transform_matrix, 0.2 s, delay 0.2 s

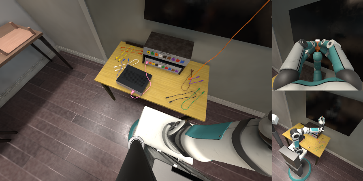R 624 -92 1523, 86 44 28, 47 -42 -77, 19, tips 0 -17 147, 16 -5 147, 11 10 145, 12 -17 93, -14 -7 145. Base. Camera -3 209 1637, 39 16 -91, 37 -93 0
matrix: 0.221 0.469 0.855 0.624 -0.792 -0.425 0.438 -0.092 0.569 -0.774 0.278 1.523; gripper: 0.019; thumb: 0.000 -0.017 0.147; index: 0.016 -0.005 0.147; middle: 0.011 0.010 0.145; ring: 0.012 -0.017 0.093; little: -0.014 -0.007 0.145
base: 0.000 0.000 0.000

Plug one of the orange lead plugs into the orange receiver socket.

matrix: 0.257 0.458 0.851 0.623 -0.785 -0.414 0.460 -0.073 0.563 -0.787 0.253 1.546; gripper: 0.004; middle: -0.001 0.001 0.136; ring: 0.012 -0.017 0.094; little: -0.001 0.000 0.137
